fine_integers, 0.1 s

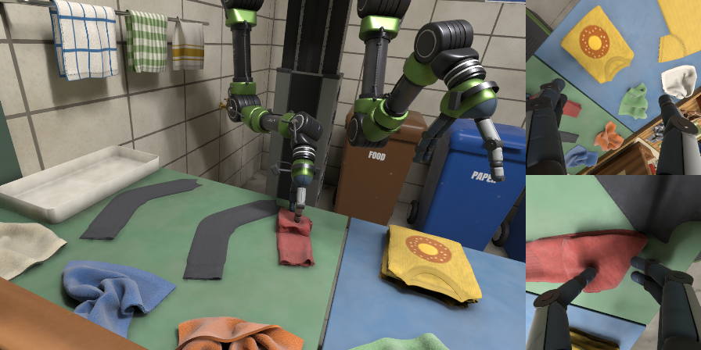R 408 132 835, 13 4 -99, -94 -31 -14, 48, tips 0 -33 145, 12 32 147, -12 32 146. L 484 435 1082, 12 12 -99, 71 69 17, 126, tips 0 75 145, 12 -74 147, -12 -74 147. Base. Camera 1111 264 1273, -86 -29 -43, -36 93 8
40809,13170,83531,-24561,17785,-1293,4830,0,-3327,14493,1152,3205,14658,-1152,3223,14624,48353,43493,108193,11956,28236,2464,12610,0,7518,14543,1151,-7409,14653,-1152,-7409,14653,0,0,0

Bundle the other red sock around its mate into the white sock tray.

40780,13149,82284,-24478,17750,-1314,4837,0,-3330,14488,1152,3195,14649,-1152,3237,14617,48345,43497,108200,11956,28235,2462,12610,0,7520,14542,1152,-7410,14652,-1151,-7410,14652,7,4,0
